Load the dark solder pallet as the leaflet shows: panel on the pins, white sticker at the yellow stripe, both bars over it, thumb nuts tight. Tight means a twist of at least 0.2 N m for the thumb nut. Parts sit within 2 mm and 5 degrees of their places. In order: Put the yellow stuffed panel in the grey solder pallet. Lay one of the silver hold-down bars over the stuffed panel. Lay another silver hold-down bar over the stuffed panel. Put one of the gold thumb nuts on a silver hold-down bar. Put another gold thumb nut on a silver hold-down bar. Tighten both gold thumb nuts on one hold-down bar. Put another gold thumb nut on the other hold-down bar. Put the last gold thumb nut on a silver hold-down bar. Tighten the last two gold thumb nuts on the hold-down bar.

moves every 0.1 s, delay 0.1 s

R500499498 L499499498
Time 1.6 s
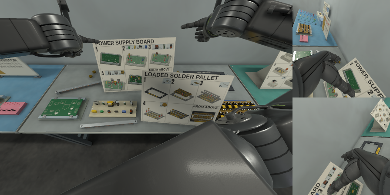C556 R545542363444541573583532546081t513490603i518589604m503590605r489590602l476588586e613532286 L437552354531549581595474480081t513510603i518411604m503411605r489410602l476412586e396515259

R500497498 L499497498
R500492498e500492500 L499492498e500493501
R500484498e500484501 L500484499e500485501
R500475498e500475501 L500475499e500476501
R500467498e499469501 L500468498e501470500
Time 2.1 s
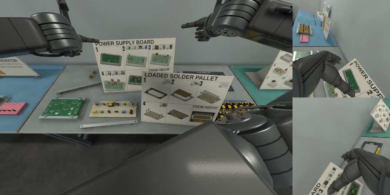C556 R545542363444541572583532546081t513490603i518589604m503590605r489590602l476588586e614532286 L437552354531549581595474480081t513510603i518411604m503411605r489410602l476412586e396515259

R500464498e499466500 L499464498e501468499
R500464498e499466500 L499464498e501469499
R499468498e499469500 L499468498e500471500
R499470499e500471501 L499471499e500472501
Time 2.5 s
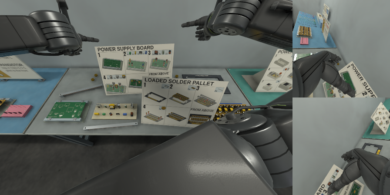C556 R545541363444541573583532545081t513490603i518589604m503590605r489590602l476588586e613531286 L437550354531549581595474480081t513510603i518411604m503411605r489410602l476412586e396515259

R499470499e500471501 L499471499e500472501
R500470499e500471501 L499470499e500471501
R500468498e500469500 L500468498e500470500
R500469498e500470500 L500469498e500470500
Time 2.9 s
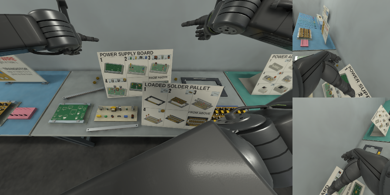C556 R545541363444541572583532546081t513490603i518589604m503590605r489590602l476588586e613530286 L437550354531549581595474480081t513510603i518411604m503411605r489410602l476412586e396514259

R500471497e500471500 L500472498e500472501
R500478498e501476501 L499478498e500475502
R500486498
hold
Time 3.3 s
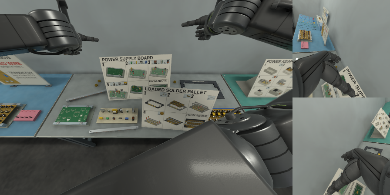C556 R545541363444541572583532546081t513490603i518589604m503590605r489590602l476588586e613530286 L437550354531549581595474480081t513510603i518411604m503411605r489410602l476412586e396514259

hold
hold
hold
L500498498
R498500499500498498500
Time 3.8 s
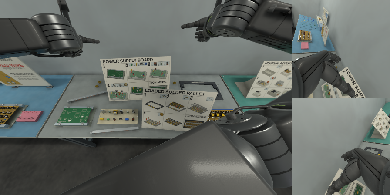C556 R545542363444541572583532546081t513490603i518589604m503590605r489590602l476588586e614532286 L437552354531549581595474480081t513510603i518411604m503411605r489410602l476412586e396515259

R495504500499494496500
R491508503498488492500e499506505
R487513505497482488500e500512507
R483517506496476484500e499518511
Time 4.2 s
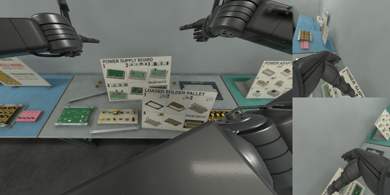C556 R543544363442544568581529551081t513490603i518589604m503590605r489590602l476588586e613533286 L437552354531549581595474480081t513510603i518411604m503411605r489410602l476412586e396515259

R480522507497470481500e499521511
R477525507499464478500e499525511
R476528508502460476500e498526511
R476529508506457475500e497530512
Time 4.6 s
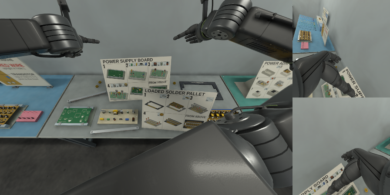C556 R537552365434559546566516574081t513490603i518589604m503590605r489590602l476588586e613539289 L437552354531549581595474480081t513510603i518411604m503411605r489410602l476412586e396515259

R478530509510455474500e496532511
R480531509514454474500e495535510
R482532510519455475500e495536509
R485532511523457476500e495536507
